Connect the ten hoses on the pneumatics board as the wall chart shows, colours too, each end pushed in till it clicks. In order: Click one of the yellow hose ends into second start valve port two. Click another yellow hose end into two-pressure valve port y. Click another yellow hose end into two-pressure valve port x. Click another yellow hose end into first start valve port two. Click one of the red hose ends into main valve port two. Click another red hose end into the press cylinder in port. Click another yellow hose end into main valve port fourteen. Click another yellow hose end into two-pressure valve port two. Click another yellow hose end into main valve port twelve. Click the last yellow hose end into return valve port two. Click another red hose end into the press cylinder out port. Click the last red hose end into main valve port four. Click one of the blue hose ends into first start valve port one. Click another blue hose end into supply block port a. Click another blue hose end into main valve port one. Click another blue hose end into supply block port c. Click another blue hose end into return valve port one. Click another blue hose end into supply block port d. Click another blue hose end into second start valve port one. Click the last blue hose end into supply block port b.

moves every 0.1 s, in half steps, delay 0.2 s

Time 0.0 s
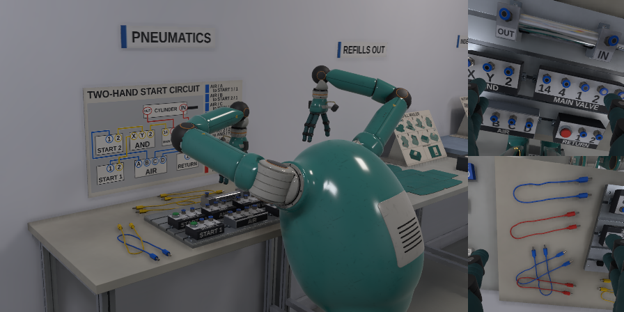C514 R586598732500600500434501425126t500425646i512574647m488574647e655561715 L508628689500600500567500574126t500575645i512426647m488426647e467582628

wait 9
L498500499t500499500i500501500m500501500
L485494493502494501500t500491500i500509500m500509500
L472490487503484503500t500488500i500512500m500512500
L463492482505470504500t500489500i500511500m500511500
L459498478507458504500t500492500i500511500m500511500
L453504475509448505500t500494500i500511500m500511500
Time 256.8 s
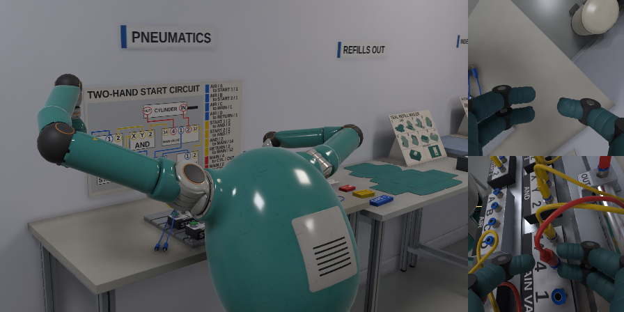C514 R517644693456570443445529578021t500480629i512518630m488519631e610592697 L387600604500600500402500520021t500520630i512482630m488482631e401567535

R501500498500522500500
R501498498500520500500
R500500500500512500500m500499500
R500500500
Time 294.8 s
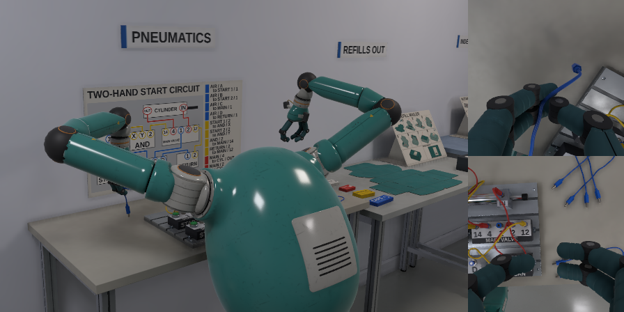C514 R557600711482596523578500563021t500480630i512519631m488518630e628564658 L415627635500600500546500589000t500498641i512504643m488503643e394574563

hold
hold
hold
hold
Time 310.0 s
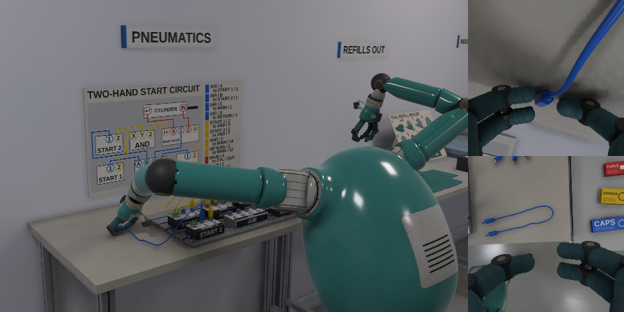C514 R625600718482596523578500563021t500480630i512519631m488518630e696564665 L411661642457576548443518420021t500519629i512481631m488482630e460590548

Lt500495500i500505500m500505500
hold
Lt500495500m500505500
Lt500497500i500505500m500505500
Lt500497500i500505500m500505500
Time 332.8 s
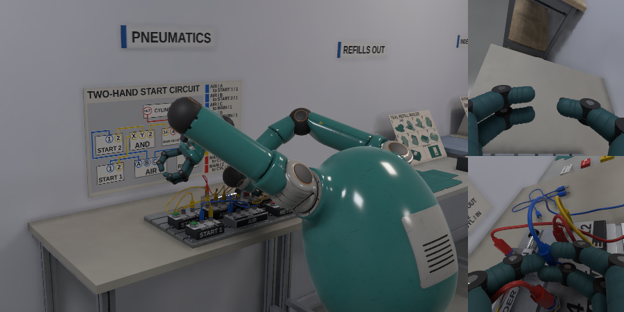C514 R523642700533541585580536452000t500490631i512512633m488499627e560575672 L450607614423557470444463574021t500520630i512481631m488482630e472554562

Rt500514490i500483491m500495497
R501510498t500516488i500481489m500494496
Rt500517486i500480488m500493495
Rt500519485i500478487m500492494
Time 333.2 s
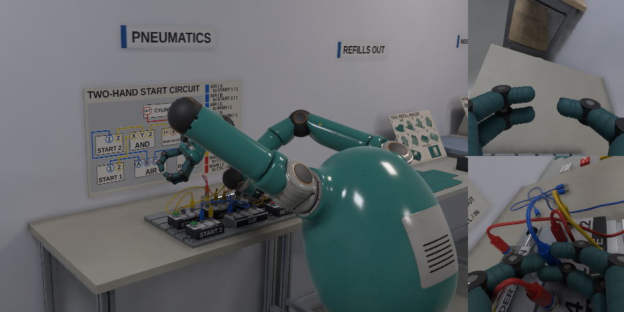C514 R523644701533541585580536452000t500490630i512512633m488498627e560577672 L450607614423557470444463574021t500520630i512481631m488482630e472554563

Rt500520484i500477486m500491493
hold
hold
hold
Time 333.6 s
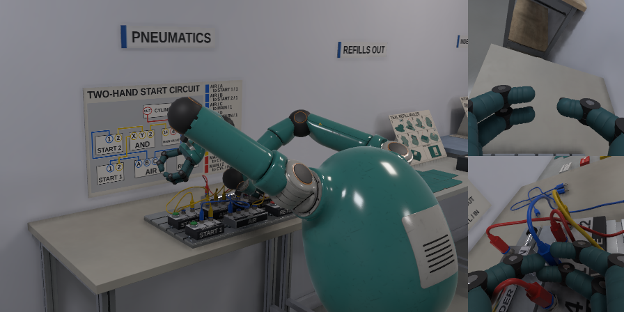C514 R523644701533541585580536452000t500490630i512512633m488497627e560577672 L450607614423557470444463574021t500520630i512481631m488482630e472554563

hold
hold
R498508499
R498512499
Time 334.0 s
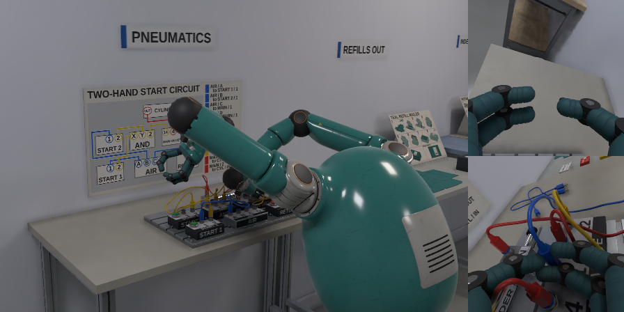C514 R523644701533541585580536452000t500490630i512512633m488497627e560577672 L450607614423557470444463574021t500520630i512481631m488482630e472554563

R498518499
R498522499
R500526497
R500530497
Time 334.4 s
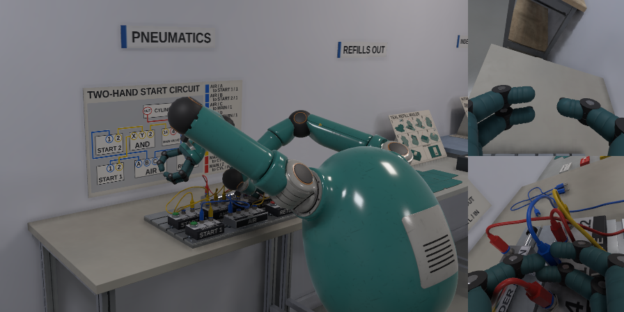C514 R523644701533540585580537452000t500490630i512512633m488497627e560577672 L450606614423557470444463574021t500520630i512481631m488482630e472554563

Re491514495
R498522499
hold
hold
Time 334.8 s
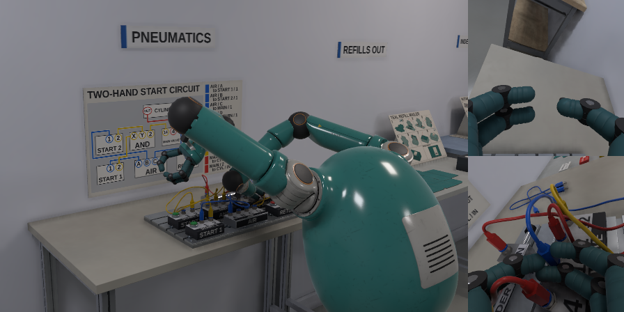C514 R523646701533540585579537452000t500490630i512512633m488497627e559578672 L450606614423557470444463574021t500520630i512481631m488482630e472554563

hold
hold
hold
hold
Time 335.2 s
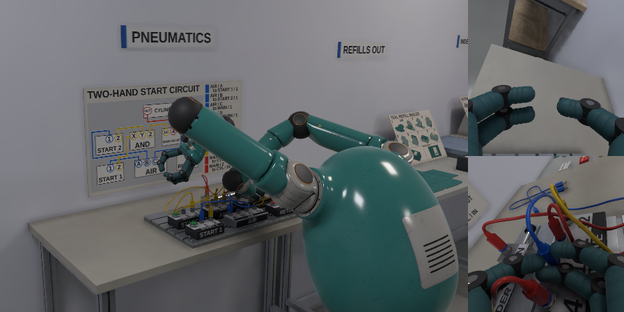C514 R523646701533541585579537452000t500490630i512512633m488497627e559578672 L451606614423557470444463574021t500520630i512481631m488482630e472554563

hold
hold
R498510499
R498500499
R498498499
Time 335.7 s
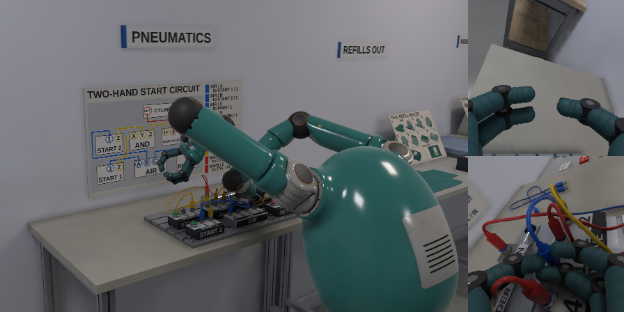C514 R523646701533541585579537452000t500490630i512512633m488497627e559578672 L451606614423557470444463574021t500520630i512481631m488482630e472554563

hold
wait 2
Ri500479487m500492494
R498498499500498500500t500511495i500486496m500502503
R498494499t500487510i500510508m500523513
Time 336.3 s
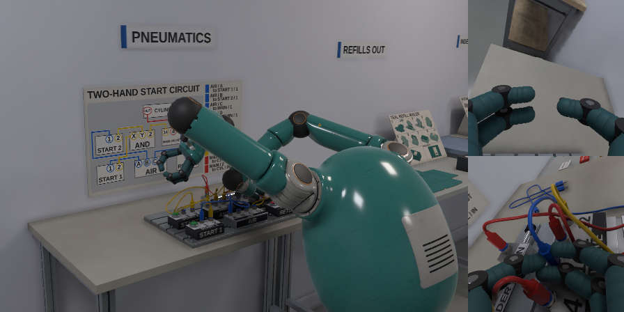C514 R522645701533542585580536452000t500491630i512512633m488497627e560577672 L450606614423557470444463574021t500520630i512481631m488482630e472554562

R498492496t500469513i500524510m500535516
R498490493501500498500t500462512i500527508m500541514
R501488490t500469504i500529505m500544511
R502476486t500488500i500523502m500545506e500484487
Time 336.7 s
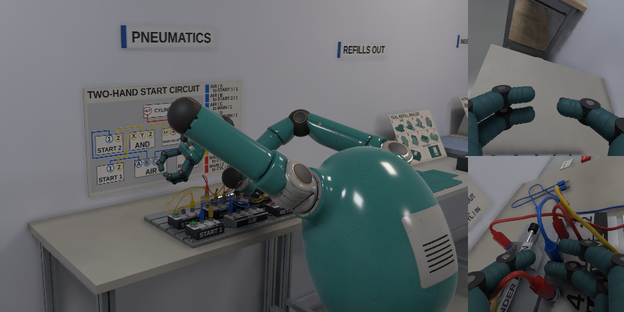C514 R521644699531542585580537452027t500473642i512526642m488508636e560576672 L450607614423557470444463574021t500520630i512481631m488482630e472554562

R495466478t500499500i500518501m500522501e498470469
R489458470m500501500e495464456
R488458468t500503500i500505500m500492500
R489460467i500500499m500492500
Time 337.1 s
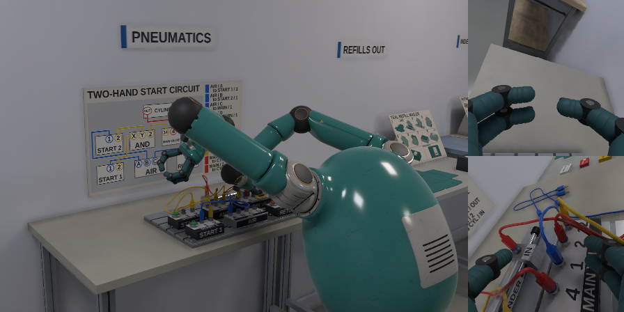C514 R521639696532542585580536452080t500453644i512550646m488552645e560573668 L450606614423557470444463574021t500520630i512481631m488482630e472554563

R489462472t500501500i500497500
R494476482i500493500m500498500
R498492493i500491500
Ri500492500
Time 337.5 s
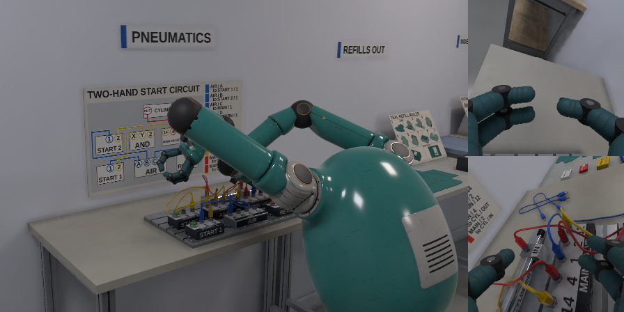C514 R518629689532542585580536452075t500456644i512552645m488544645e560567662 L450606614423557470444463574021t500520630i512481631m488482630e472554562

hold
hold
R509478505
R522456514
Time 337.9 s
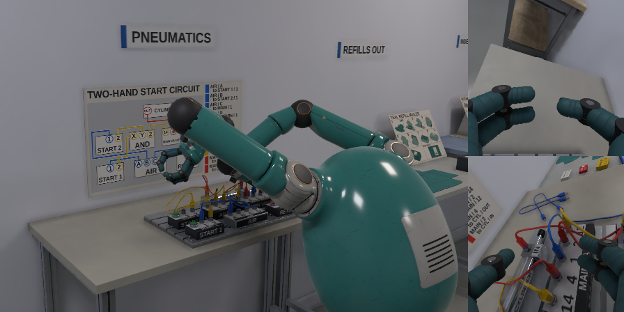C514 R518629689532542585580536452071t500456644i512544645m488543645e560567662 L450606614423557470444463574021t500520630i512481631m488482630e472554562

R548446527e542440525 L500500500
R570450538e558432537
R580458545e566438546
R585468549e569450548
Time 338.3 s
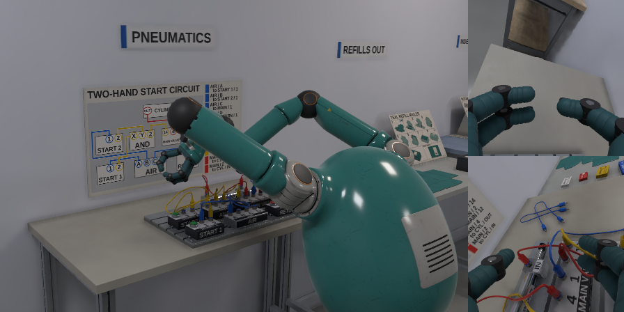C514 R525620693532542585580536452070t500456644i512544645m488543645e565559665 L450606614423557470444463574021t500520630i512481631m488482630e472554562

R586472550e573454547
R588478548i500499500e575462545
R589480550e577466542
R589484550m500499500e581472540
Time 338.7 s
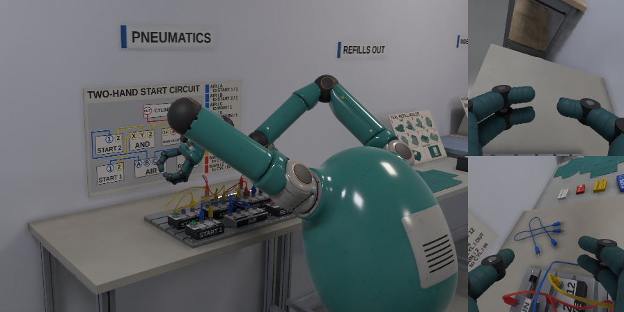C514 R544613703531542585580536453070t500456644i512544646m488543645e580547675 L450607614423557470444463574021t500520630i512481631m488482630e472555562

R589486550e583478539
R589488550e591492551
R589488550e597506556
R588492551e603520559
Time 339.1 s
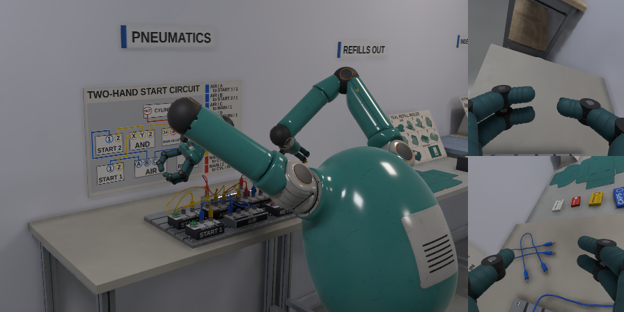C514 R561610713532542585580536452070t500456644i512543646m488543645e598541684 L450607614423557470444463574021t500520630i512481631m488482630e472554562

R588492551e609526554
R589492550e614536548
R589494550e620544542
R588496548e620556534
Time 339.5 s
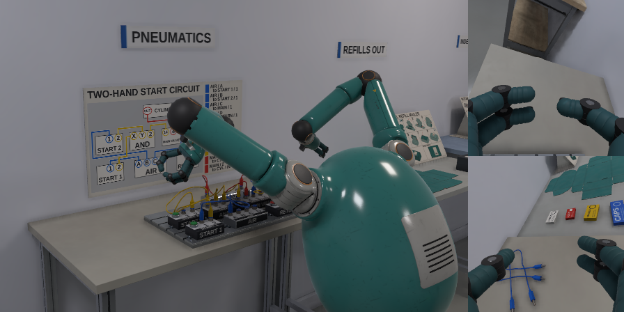C514 R583607725532542585580536452070t500456644i512543646m488543645e621544696 L450607614423557470444463574021t500520630i512481631m488482630e472555562

R571496540e601550520
R550500527e570540510
R525500514e535524506
hold
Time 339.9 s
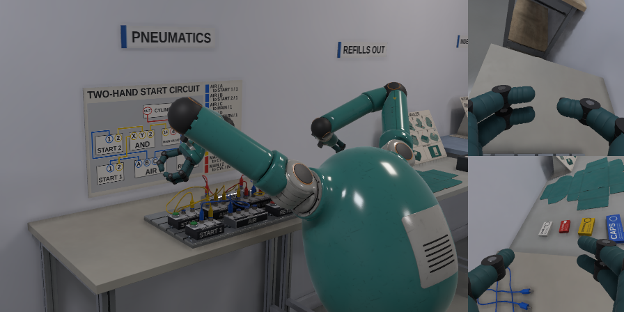C514 R600607734532542585580536452070t500456644i512543646m488543645e646554703 L450607614423557470444463574021t500520630i512481631m488482630e472554562

hold
hold
hold
hold
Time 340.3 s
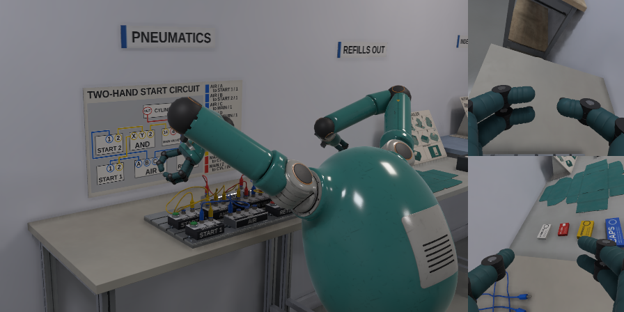C514 R602606735532542585580536452070t500456644i512543646m488543645e651558703 L450607614423557470444463574021t500520630i512481631m488482630e472554562

B500497500
B500492500
B500486500
B500480501
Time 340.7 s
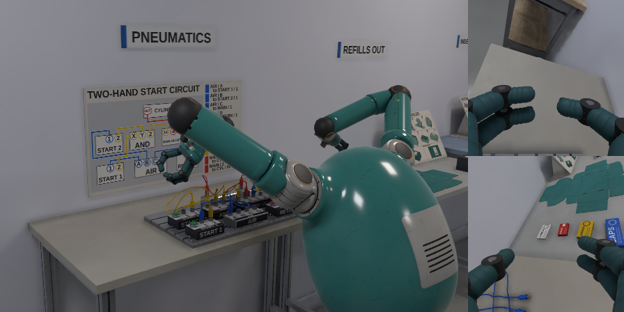C514 R602606735532542585580536452070t500456644i512543646m488543645e651557704 L450607614423557470444463574021t500520630i512481631m488482630e473554563

B500474501
B500471501
B500468501
R502500501 B500465501
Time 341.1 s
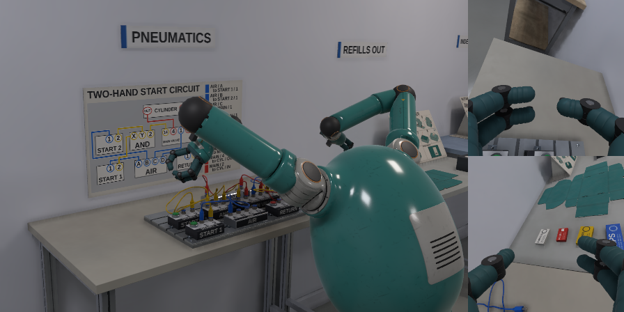C514 R609606741532542585580536452070t500456644i512543646m488543645e657557709 L458607620423557470444463574021t500520630i512481631m488482630e479554568

B500464501
B500464501
B500466501
B500467501
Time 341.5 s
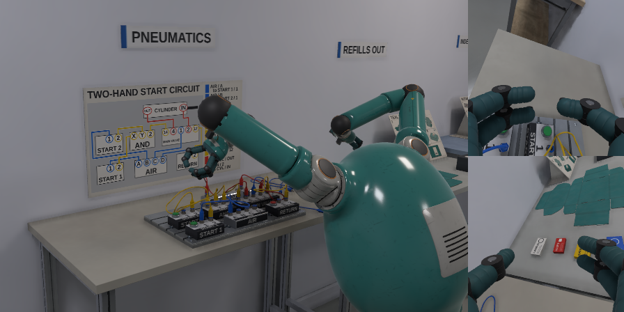C514 R621606751532542585580536452070t500456644i512543646m488543645e669558718 L470607629423557470443463574021t500520630i512481631m488482630e490554577

B500470501
B500475501
B500479500
B500484500
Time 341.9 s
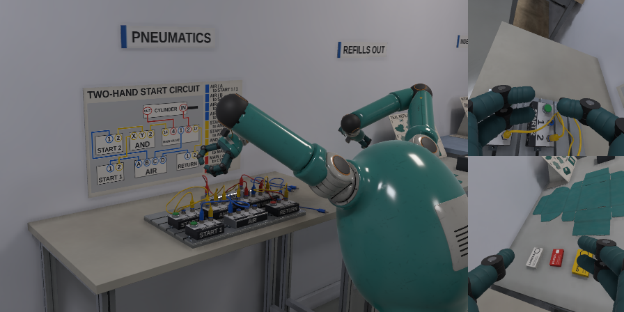C514 R631607760531542585580536453070t500456644i512543646m488543645e679558728 L480606637423557470443463573021t500520630i512481631m488482630e502554585

B500490500
B500496500
hold
hold
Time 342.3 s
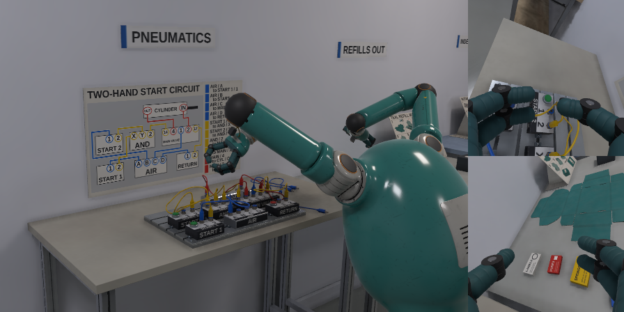C514 R636607764531542585580536453070t500456644i512543646m488543645e685558732 L485606641423557470443463573021t500520630i512481631m488482630e507554590

hold
hold
L512478508497500497500
L527460515494502492500
